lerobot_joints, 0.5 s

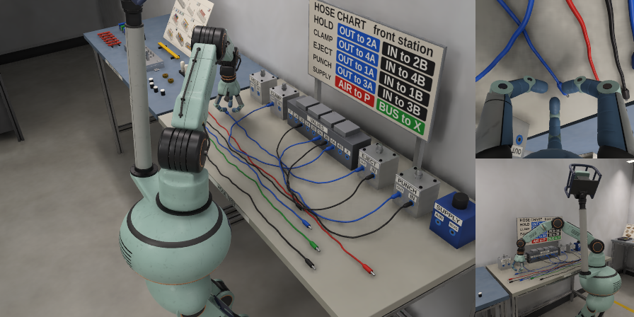R joints -51 50 71 -2 48 -65, 384 521 25, 2 13 -99, -45 89 11, 24, tips 0 -20 133, 17 10 132, -17 10 133. Torso joints 291. Base. Camera -401 -1117 1004, 37 74 -56, 88 -48 -7
{"j1.pos": -51.0, "j2.pos": 50.3, "j3.pos": 70.9, "j4.pos": -1.8, "j5.pos": 48.0, "j6.pos": -65.1, "grip.pos": 17, "thumb_x.pos": 0.0, "thumb_y.pos": -20.4, "thumb_z.pos": 132.9, "index_x.pos": 17.4, "index_y.pos": 10.3, "index_z.pos": 132.1, "middle_x.pos": -17.3, "middle_y.pos": 9.8, "middle_z.pos": 132.9, "t1.pos": 291.3, "forward.pos": 0.0, "left.pos": 0.0, "turn_left.pos": 0.0}

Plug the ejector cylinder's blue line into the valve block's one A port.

{"j1.pos": -50.7, "j2.pos": 52.3, "j3.pos": 71.4, "j4.pos": -1.8, "j5.pos": 45.4, "j6.pos": -65.1, "grip.pos": 17, "thumb_x.pos": 0.0, "thumb_y.pos": -20.3, "thumb_z.pos": 132.9, "index_x.pos": 18.0, "index_y.pos": 10.4, "index_z.pos": 132.3, "middle_x.pos": -17.5, "middle_y.pos": 10.0, "middle_z.pos": 133.1, "t1.pos": 291.3, "forward.pos": 0.0, "left.pos": 0.0, "turn_left.pos": 0.0}
